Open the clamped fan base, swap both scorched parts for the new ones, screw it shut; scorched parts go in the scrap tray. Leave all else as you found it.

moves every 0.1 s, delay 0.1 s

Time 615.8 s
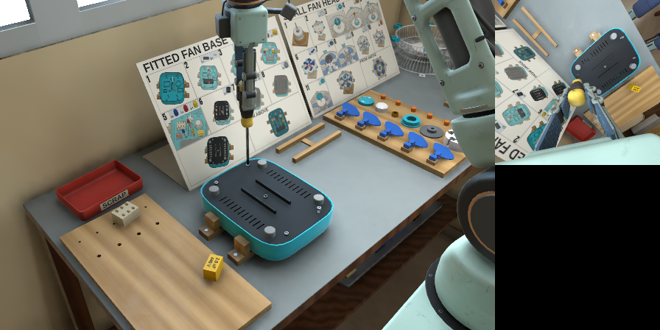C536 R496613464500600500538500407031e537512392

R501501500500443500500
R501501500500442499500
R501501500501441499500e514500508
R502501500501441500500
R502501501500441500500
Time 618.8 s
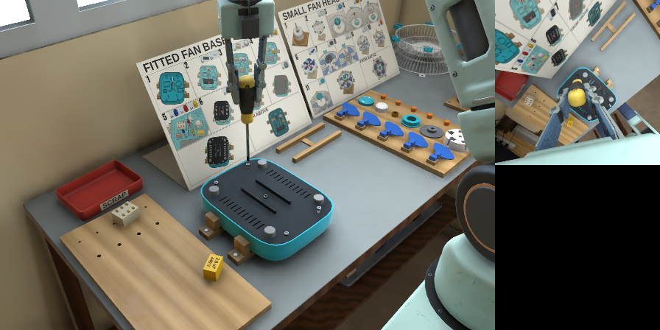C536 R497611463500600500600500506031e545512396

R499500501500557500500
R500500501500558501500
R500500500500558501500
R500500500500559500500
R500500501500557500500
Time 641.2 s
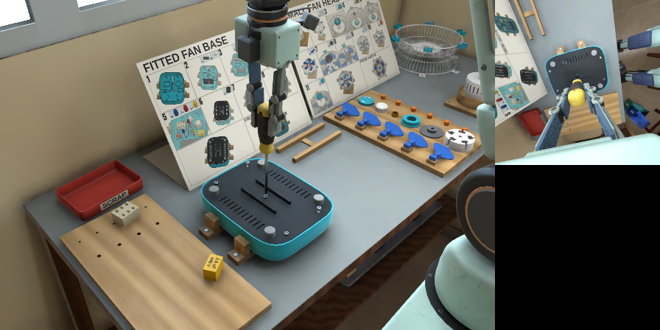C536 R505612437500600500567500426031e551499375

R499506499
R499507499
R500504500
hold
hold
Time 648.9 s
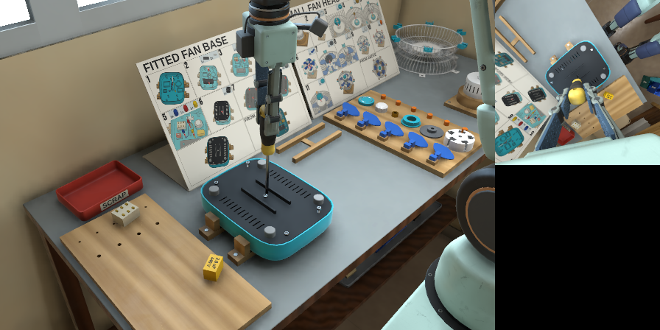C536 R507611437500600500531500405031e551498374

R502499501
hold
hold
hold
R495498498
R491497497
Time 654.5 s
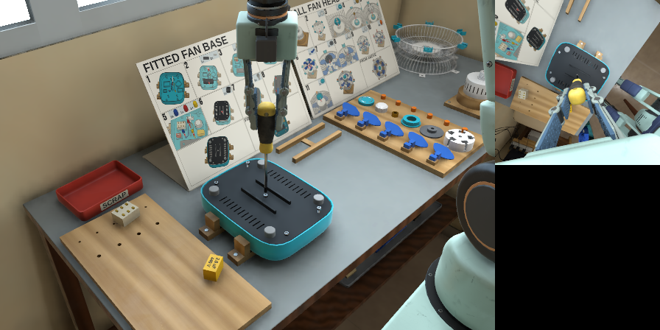C536 R506610437500600500598500482031e554498376

R500500500500559501500
R499501500500558500500
R499502500500553500500
R499504500500535500500
R500505500
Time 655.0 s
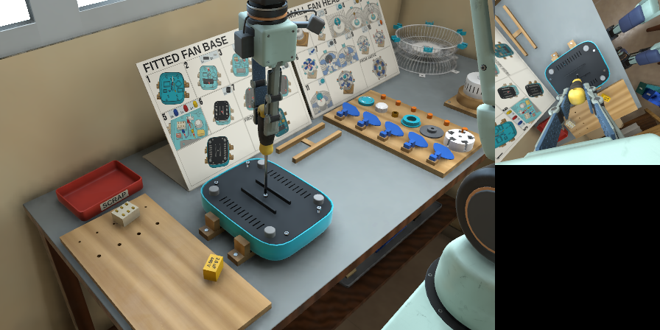C536 R505611437500600500533500406031e550498374

R501504500
R500502500500500500500
hold
hold
R500501500500476500500
R501501499500452500500
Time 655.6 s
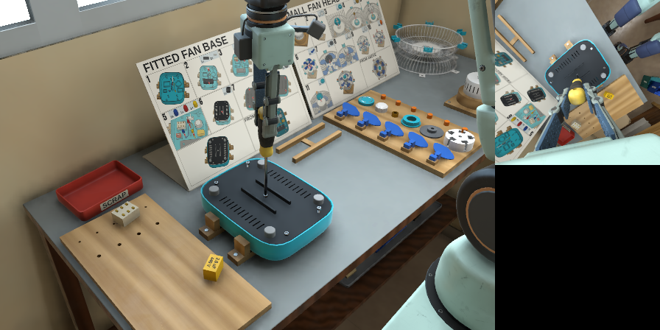C536 R505612437500600500535500406031e551499375

R501501500500443500500
R501501500500442500500e509501507
R501501500500441500500
R501501501500442500500
R501501501500441500500
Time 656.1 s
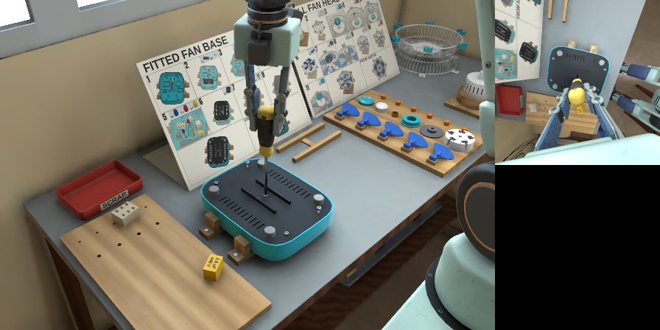C536 R506612436500600500597500474031e554499377

R500501501501441500500
R500501501501443500500
R500501501501441500500e510502508
R500501502500440500500
R500501502500441500500
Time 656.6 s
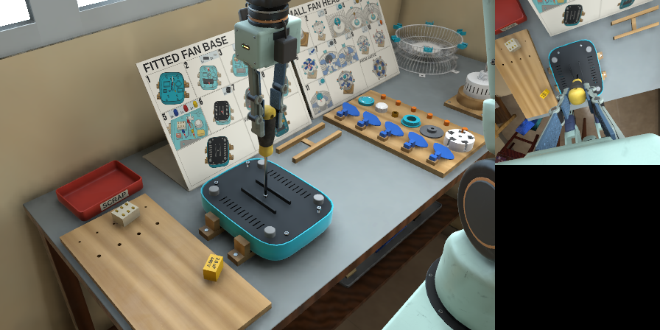C536 R506612437500600500568500573031e558499380

R500501502501442500500
R499501501501441500500
R499501502501441500500
R499501502500442500500e513505511
R499501501500441501500
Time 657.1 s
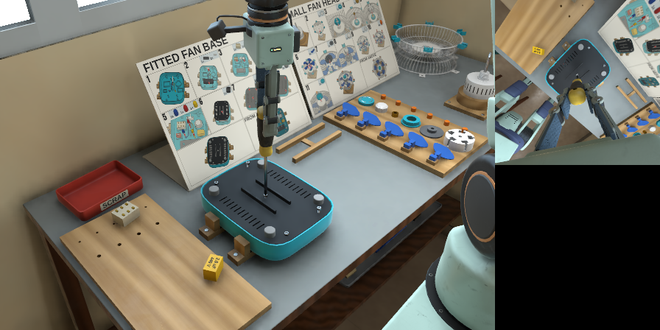C536 R506612437501600500467501594031e563501384

R499501501500442501500
R499501501501442501500
R499501501500442500500
R499500501500443500500e517510516
R499500500500445501500
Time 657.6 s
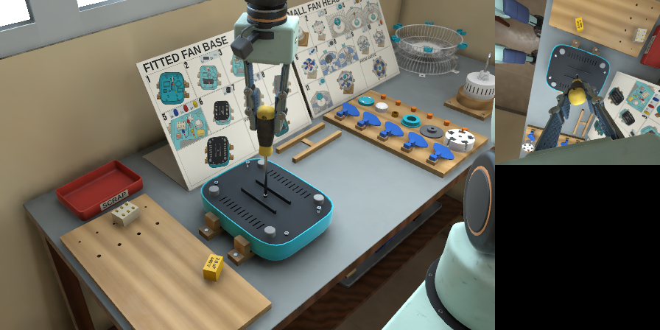C536 R505612437501600500401501515031e569504391

R500496501500466501500
R500493501500491501500
R500494500500522500500
R500498499500546500500
R500500500500556500500
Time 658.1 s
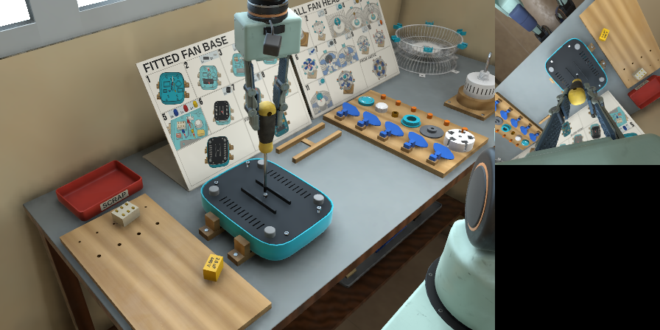C536 R505610437500600500403500477031e573506393

R500500500500557500500
R501499500500558500500
R501499500500558500500
R501500499500558500500
R501500499500557500500
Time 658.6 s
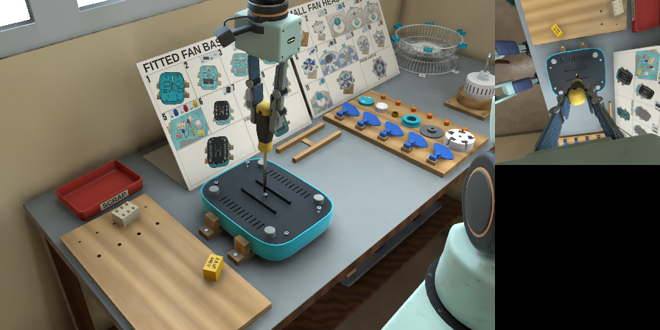C536 R506610437500600500433500574031e565501386

R500500499500557500500e492497492
R500499500500557500500
R500500500500558500500
R500500499500557500500
R500500499500558500500
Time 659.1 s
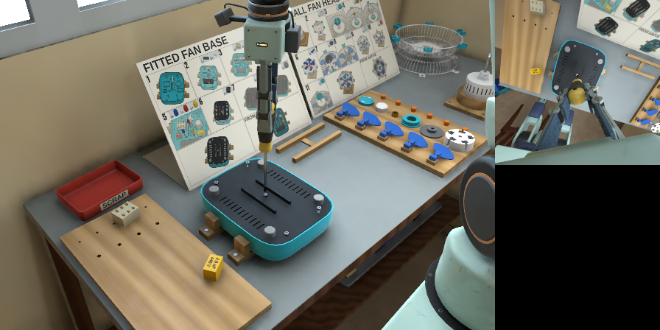C536 R506610437500600500544500590031e559499380

R500500499500559500500
R500500499500558500500
R500499499501557500500e496498495
R500499500501559500500
R499500500500559501500
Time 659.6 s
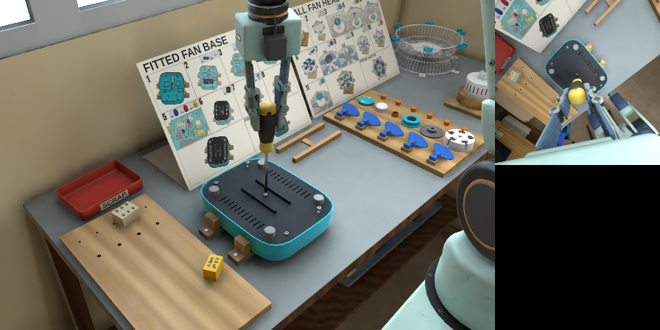C536 R506610437500600500599500514031e556499377

R498500500500558501500
R499500500500558500500
R500501500500558500500
R499502500500553500500
R500504500500534500500
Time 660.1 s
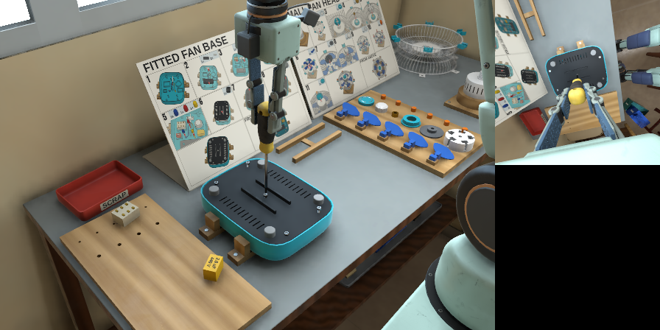C536 R505610437500600500550500414031e551498375

R500506500
hold
R500501500500500500500
hold
hold
R500501499500476500500
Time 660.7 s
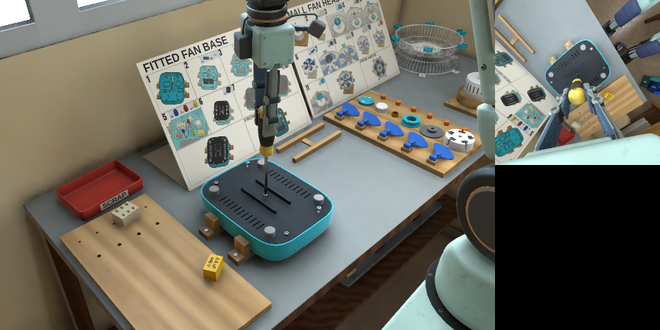C536 R505612437500600500531500405031e551498375

R501501499500452500500
R501501500500443500500
R501501500500441500500e510501507
R501501500500442500500
R501501501500442500500
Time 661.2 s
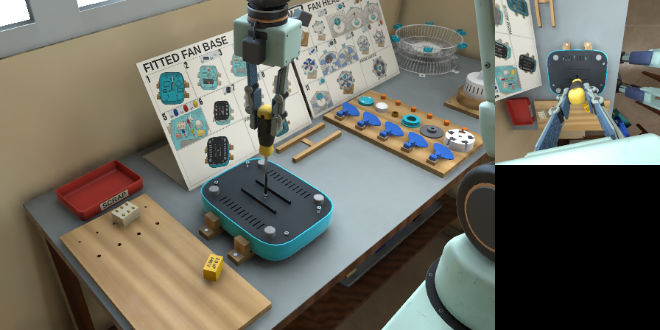C536 R506612436500600500593500464031e555499377

R500501501500441500500
R500501501501442500500
R500501501501442500500
R500501502500442500500
R500501502500442500500e511503509
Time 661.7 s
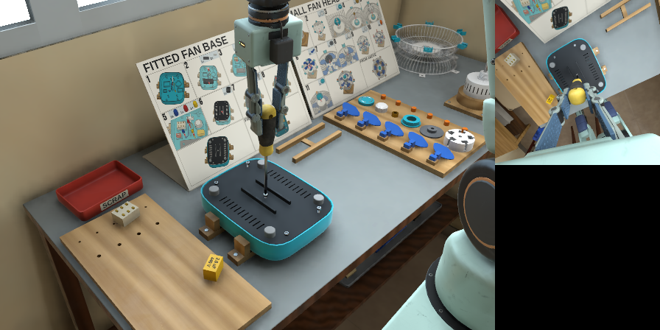C536 R506611436500600500582500557031e557499379

R500501501501442500500
R500501501501442500500
R499501502500441500500
R499501502500440500500
R499501501500441501500e514505511
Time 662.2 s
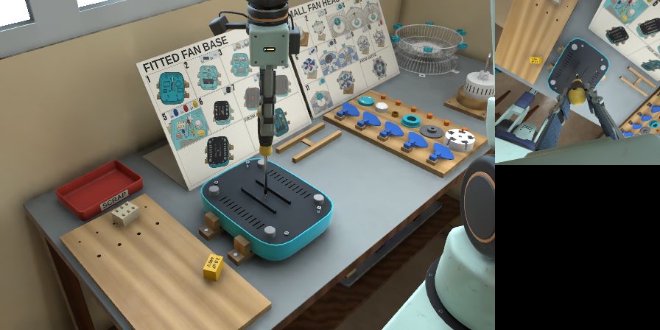C536 R506611437501600500488500599031e562501384

R499501501501442501500
R499501501500442501500
R498501501500441500500
R498501501500441500500e516509515
R499501501500442501500
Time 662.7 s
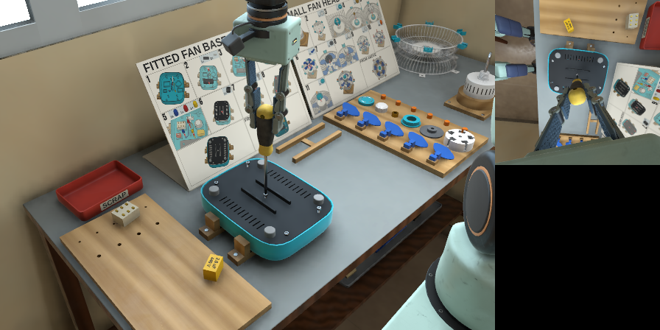C536 R506611437501600500406501535031e569504390

R500500501500447501500
R499496500500466501500
R499493500500492501500
R500494500500522501500
R501498501500545500500
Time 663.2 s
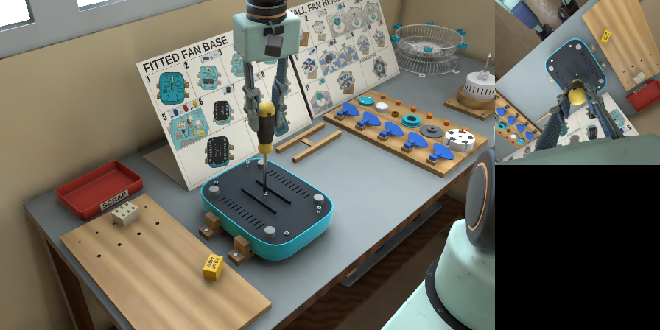C536 R505610437500600500406500465031e575507394

R500500500500556500500
R500500500500558500500
R501499499500558500500e488493488
R501499500500558500500
R501500500500558500500
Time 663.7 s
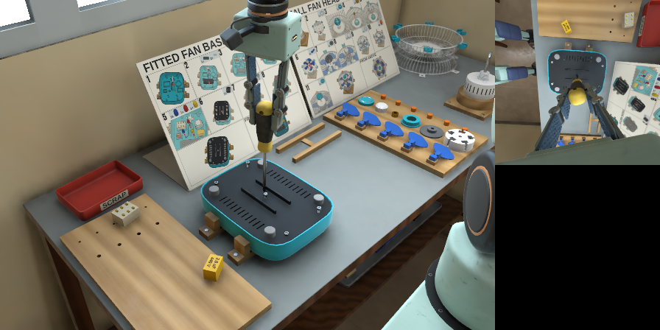C536 R506609437500600500425500566031e567502386

R501500500500558500500
R501500499500558500500
R500500499500557500500
R500500499500558500500
R500499499500559500500
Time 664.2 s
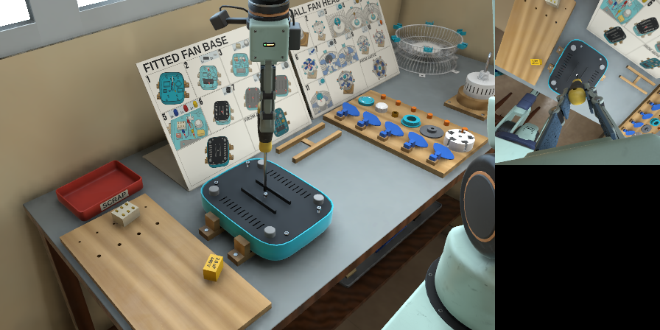C536 R506610437500600500523500597031e560499381

R500499499500559500500e494498494
R500500499500558500500
R500500500500558501500
R500500500500557501500
R499500499500558500500
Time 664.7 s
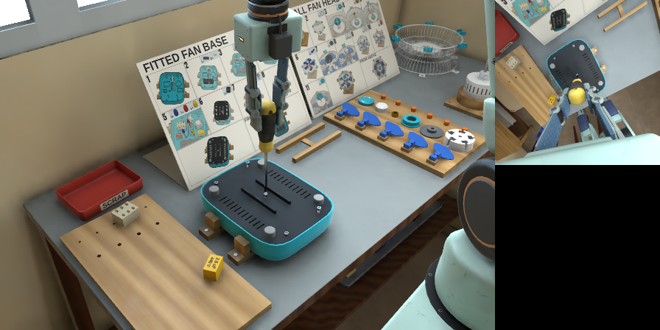C536 R506610437500600500594500535031e557499378

R499500499500558500500
R499499500500558500500
R500500500500557500500
R499501501500558500500e496500498
R499502500501554500500
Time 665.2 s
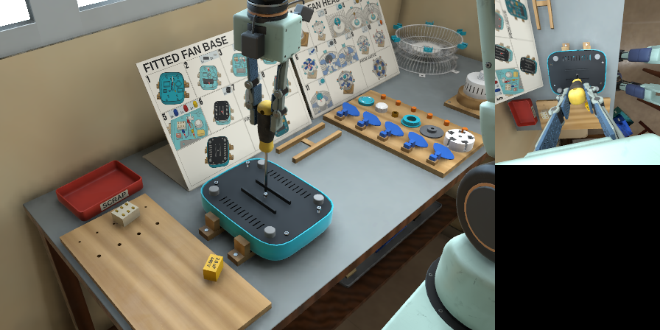C536 R506609437500600500575500433031e553498375

R500504500501533500500
R500506500500512500500
hold
hold
hold
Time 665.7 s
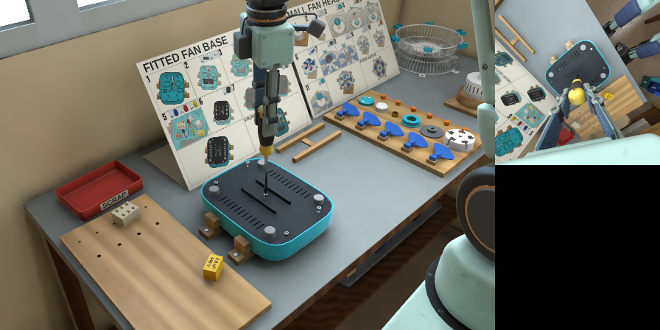C536 R505612437500600500531500405031e551499375

R500501499
R501502500
hold
hold
R500502500500477500500
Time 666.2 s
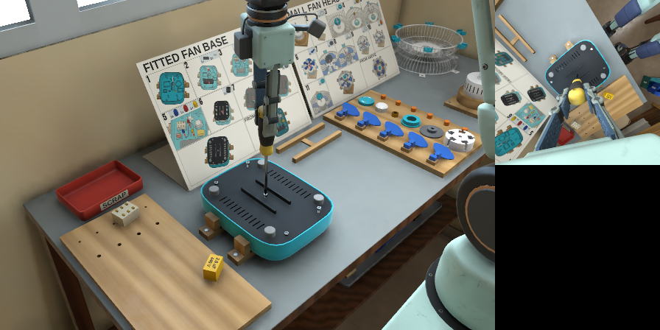C536 R505611437500600500532500405031e551498375

R501501499500452500500
R501501500500442500500
R501501500500442500500
R500501500500442499500
R500501500500441500500e509501507
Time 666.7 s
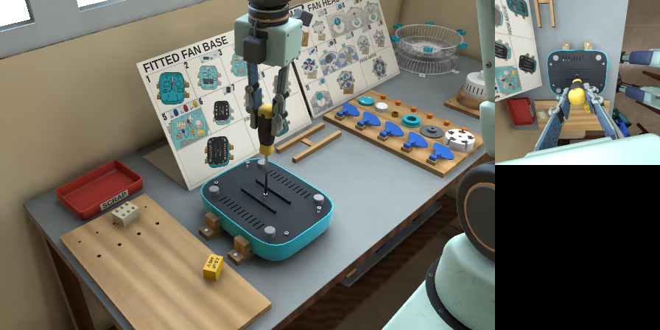C536 R506611437500600500589500454031e554499377

R501501501500442500500
R501501501500441500500
R500501501500441500500
R500501501501441500500
R500501501501442500500e511503508
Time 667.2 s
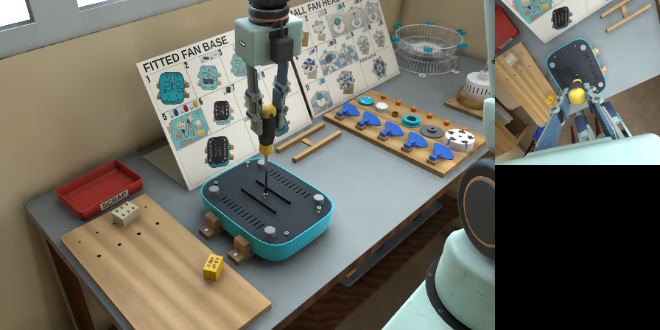C536 R506611437500600500582500558031e558499380

R499501501500443500500
R499501502500442500500
R499501502500442500500
R499500501501441500500
R499500501501441500500
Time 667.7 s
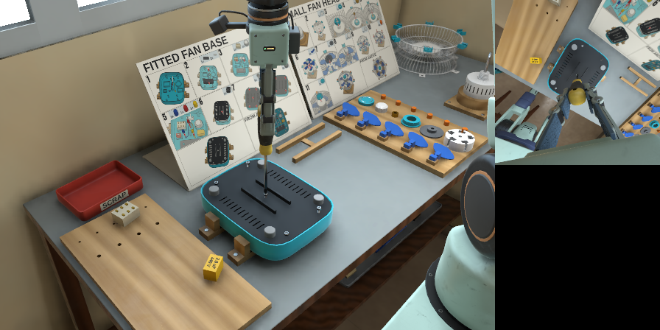C536 R506611437501600499488501599031e563501385

R499500501500441501500e515506512
R499500501500442501500
R499500501500442501500
R499500500501443500500
R499500500501443500500e517510515
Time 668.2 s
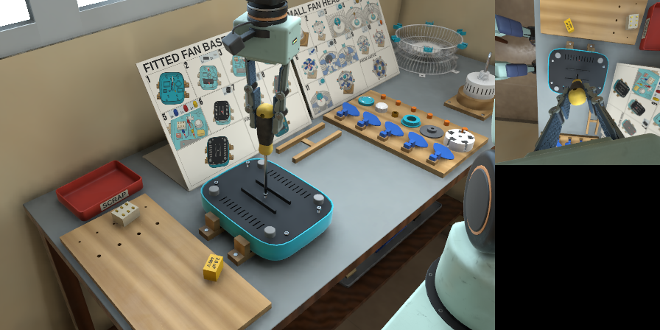C536 R506611437501600500406501535031e570504391

R499499500500446501500
R500496501500466501500
R500493500500491501500
R500494499500522501500
R500498500500546500500
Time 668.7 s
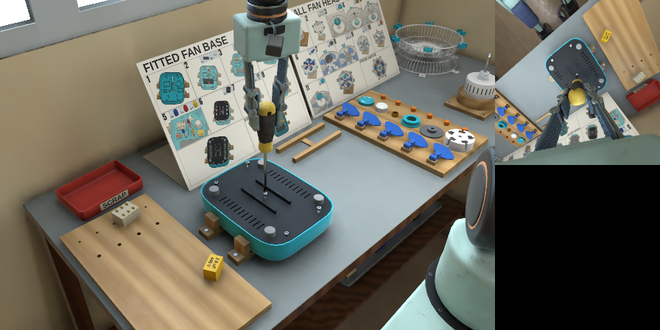C536 R505609437500600500405500469031e575507394

R500500500500556500500
R500500500500557500500
R501500500500557500500
R501500500500557500500
R500499500500557500500
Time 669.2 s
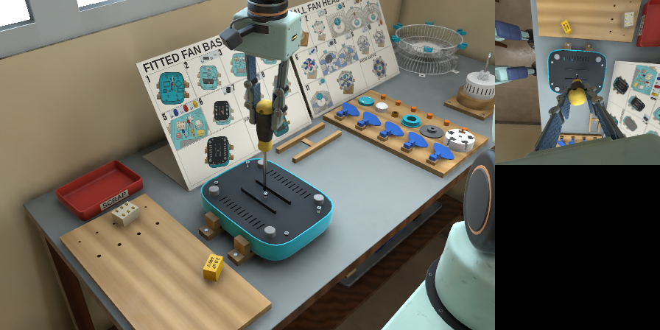C536 R506609437500600500419500558031e568503388

R501499499500559501500
R501500500500558501500e492497492
R501500500500558500500
R500500500499558500500
R500500499500557500500
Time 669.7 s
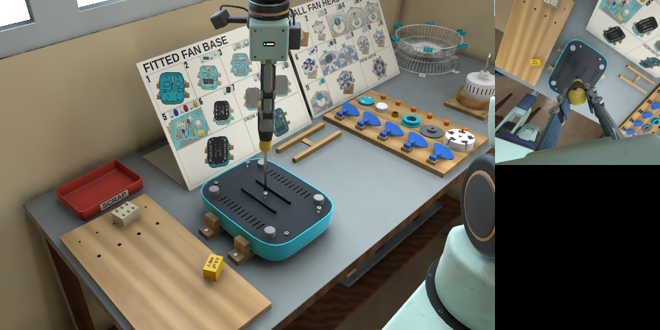C536 R506609437500600500514500599031e562500382

R501500499500557500500
R500500499500559500500
R500500499500557500500
R500499499500558500500
R500499499500558501500e496498495
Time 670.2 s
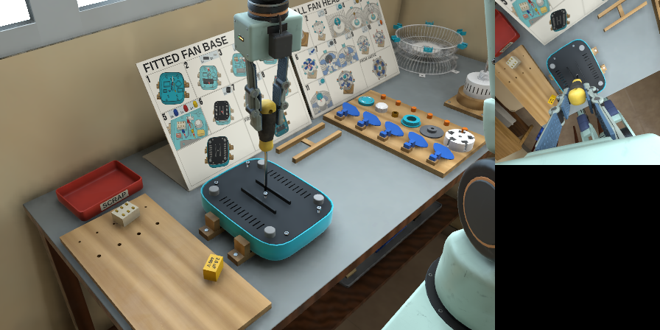C536 R506609437500600500597500524031e556499378

R499500500501558500500
R500500500500559500500
R499500499500557500500
R500501500500558501500
R499502500501554500500
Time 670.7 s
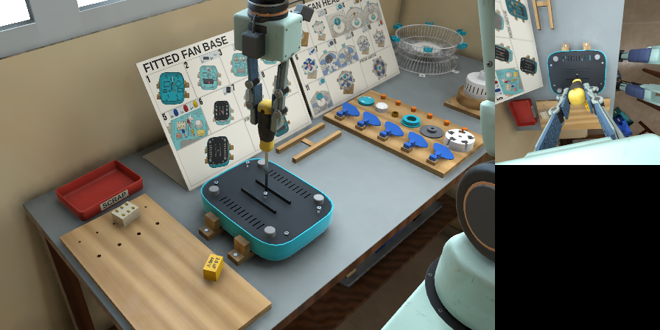C536 R506609436500600500575500433031e554498376

R499504500500534500500
R500505500500513500500
R501504500
hold
hold
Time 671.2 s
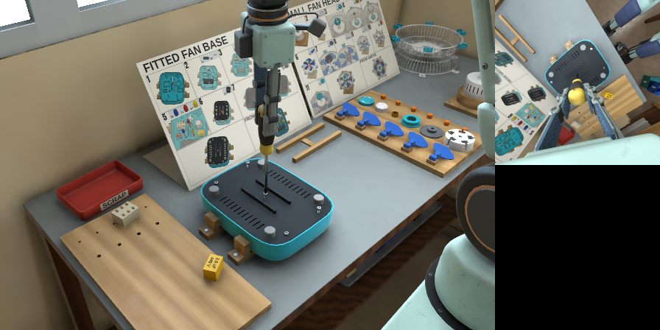C536 R505611437500600500531500405031e551498375

hold
R500501500500476500500
R500501500500453500500e508502507
R501501500500443499500
R501501501500442500500
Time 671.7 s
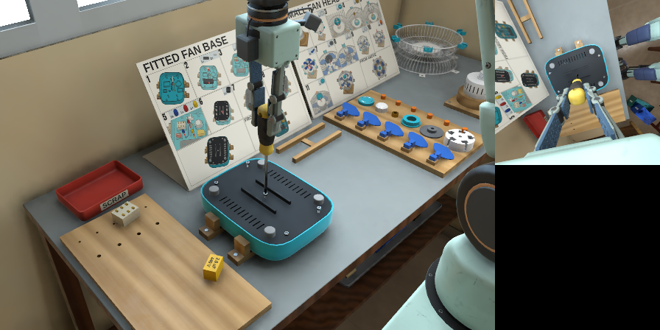C536 R505611436500600500576500435031e554499376

R501501501500441500500
R501501501500442500500
R500501501500443499500
R500501501501442500500
R500501501501443500500e510502508
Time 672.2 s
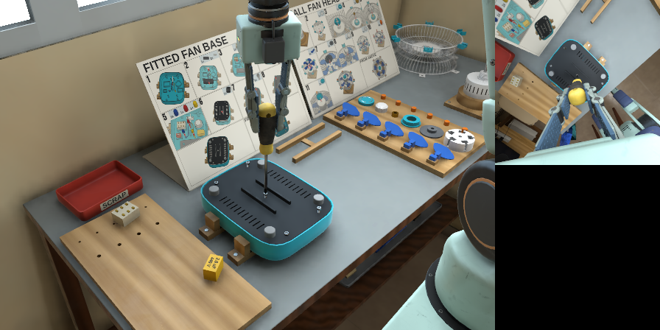C536 R506611436500600500596500527031e557499379

R500501502500443500500
R500501502500443500500
R500501501501443500500
R499501501501443500500
R499501502500442500500
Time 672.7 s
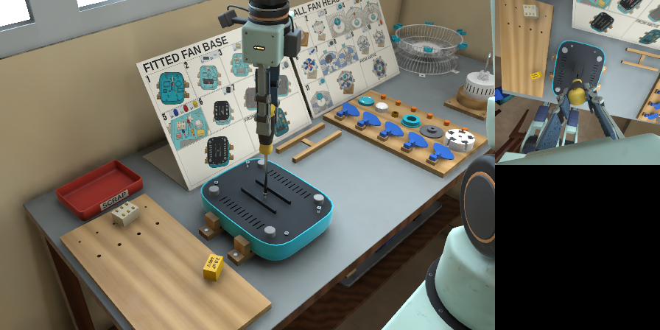C536 R506611437500600500512500599031e562501383

R499501502500443500500e513505512
R499501501501442500500
R499501501500443500500
R499501501500448500500
R499498500500467501500
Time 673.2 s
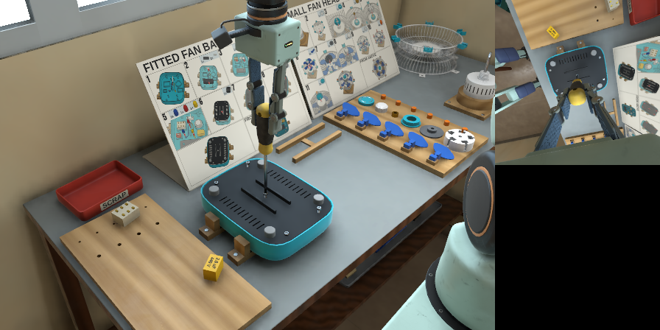C536 R506611437501600500426501567031e567503388

R500496500
R499496500
hold
R500500500
R502500500
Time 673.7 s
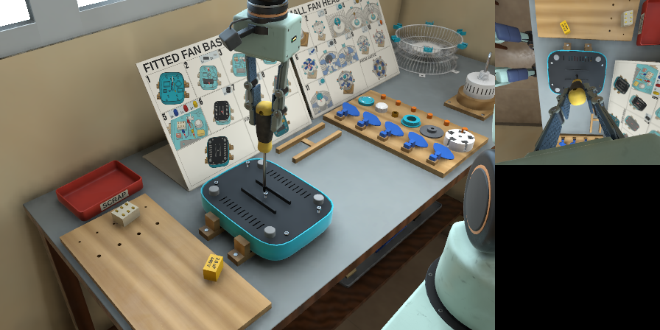C536 R505610437500600500414500551031e569503389

R501500501
R499499501
hold
R500500499
hold
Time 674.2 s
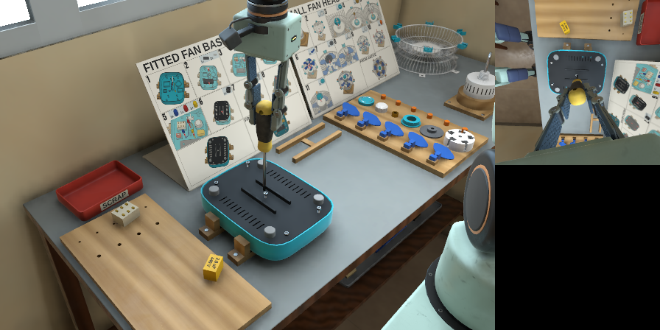C536 R505610437500600500414500551031e569504389

hold
hold
R500498500
R500496500500501500500
R500495500500509500500
R500496500500519500500
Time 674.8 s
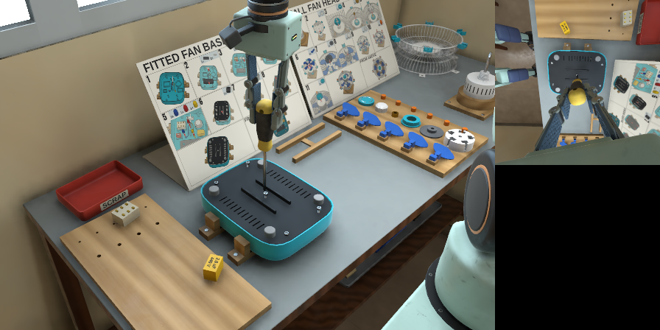C536 R505609437500600500415500553031e570503389

R496496501500532500500
R492497503500544500500e489499497
R488498505500551500500e486501500
R486500506500554500500e483502501
R484500506500556500500e482502501
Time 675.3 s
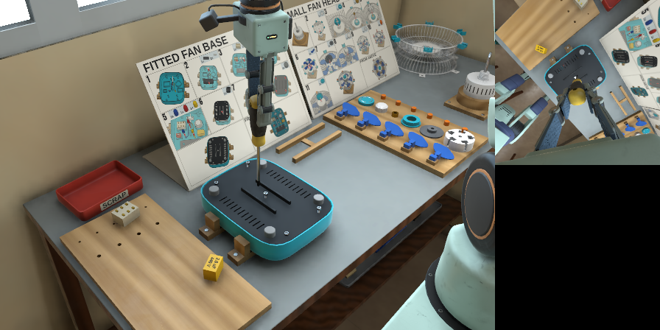C536 R502607439500600500473500596031e564502387

R484500506500556501500
R484500507500557501500
R484500507501556501500
R484499506501556500500
R484499506500557500500
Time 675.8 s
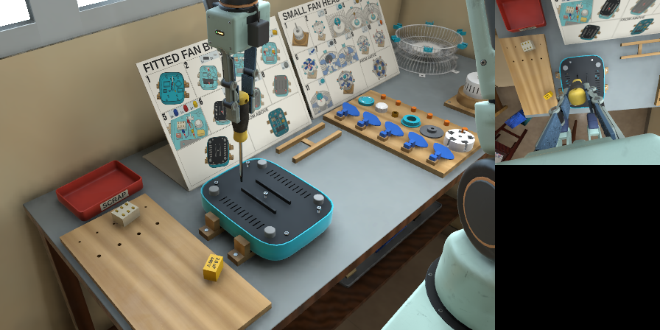C536 R493608443500600500570500571031e554504388

R484500507500557501500
R485500506500556501500e485506502
R485499506500557501500
R485500506500557501500
R485501506500553500500
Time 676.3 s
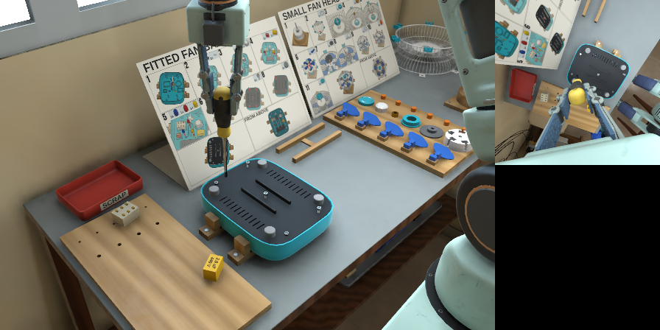C536 R484608446500600500593500463031e543508388

R487501505500547500500
R491504503501536500500
R497507502501523500500
R499506501500512501500
R500505500
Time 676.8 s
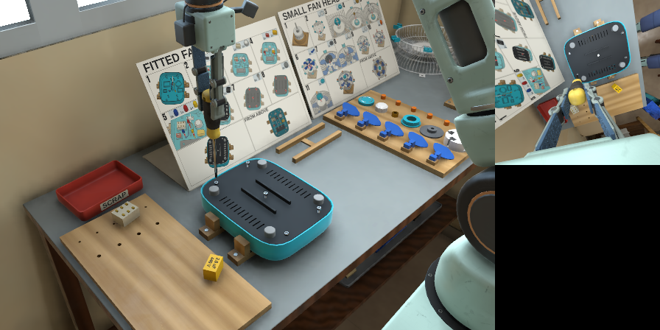C536 R480610448500600500558500419031e537510388

hold
hold
R500500500
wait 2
R500501500
R500503500
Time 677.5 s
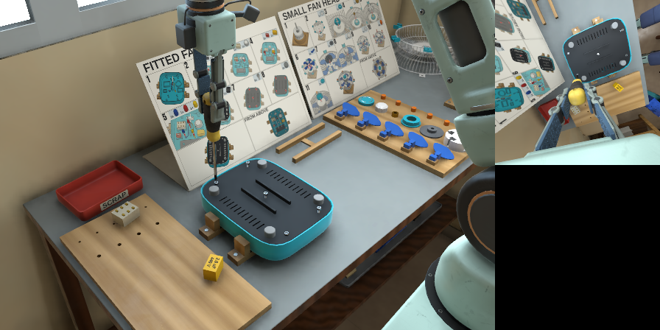C536 R480611448499600500557500418031e537510388

R500506500
R500507500
R500504500
hold
hold
R500502500500477500500
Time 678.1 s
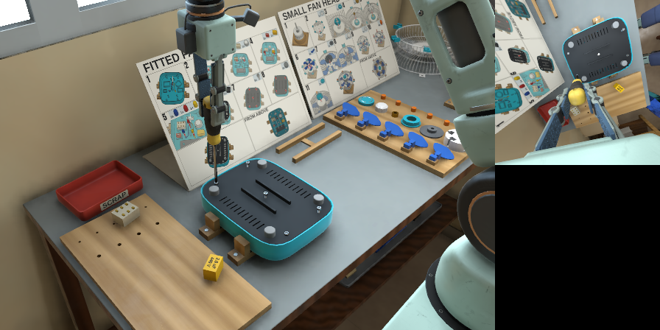C536 R480613448500600500557500418031e536510389

R500502500500454499500e509502510
R500501500500446500500
R501501500500444500500
R501501501500444500500
R501501501500443500500
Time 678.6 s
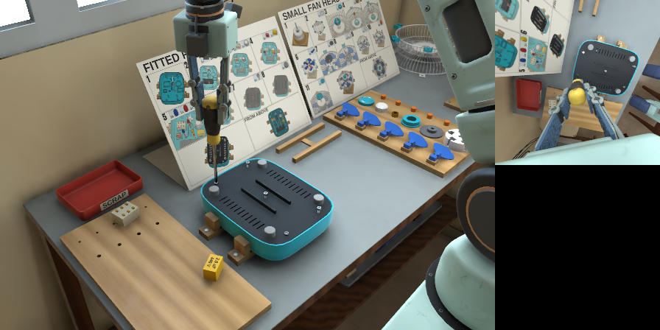C536 R480613448500600500599500489031e541511393

R501501501500444500500
R501501501500444500500e512505512
R500500501500443500500
R501500502500444500500
R501500502500445500500
